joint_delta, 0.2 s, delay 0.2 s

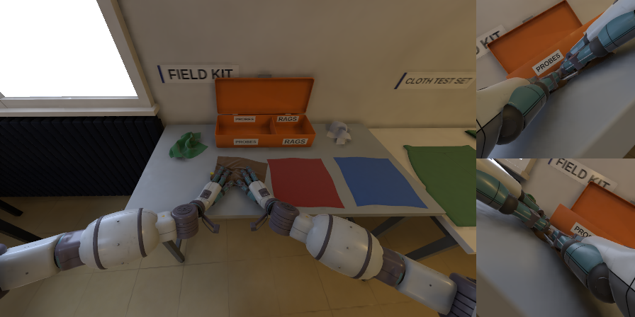R joints 46 44 -61 117 -12 -49 65, 630 -66 765, 39 13 -91, 87 28 41, 35, tips 73 128 91, 38 177 120, 6 190 125. L joints 59 51 -79 118 -17 -51 82, 627 91 766, 41 -12 -90, -86 26 -43, 36, tips 74 -127 92, 37 -177 120, 6 -191 125. Torso joints 483. Base. Head 0 45. Camera 194 0 1449, 71 0 -71, 0 -100 0

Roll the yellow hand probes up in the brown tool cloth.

R503499499498504498498501t498500502i500500500m500500501 L507498496496521498490482t499499499i501503504m501502500 B500500500
